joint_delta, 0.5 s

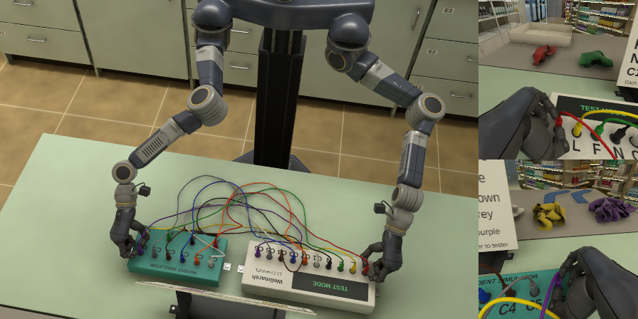R joints -6 87 118 53 -50 -50 -39, 718 -295 59, 24 52 -82, 91 -42 0, 7, tips 17 31 106, 18 62 108, 6 45 66, -10 42 57, -22 42 52. L joints 60 74 -92 64 90 -31 35, 668 344 74, 26 -56 -78, -90 -43 0, 5, tips 19 -33 105, 18 -61 108, 6 -44 65, -10 -42 57, -22 -41 52. Torso joints 582. Base. Camera 1362 103 1427, -60 -10 -80, -18 98 1

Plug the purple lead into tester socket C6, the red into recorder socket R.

R426502404487302571650499t500500501i500501500m500499508r500499507l501498506 L435610410521358431678501t499500501i500500500m500501509r500501506l501502507 B500500500
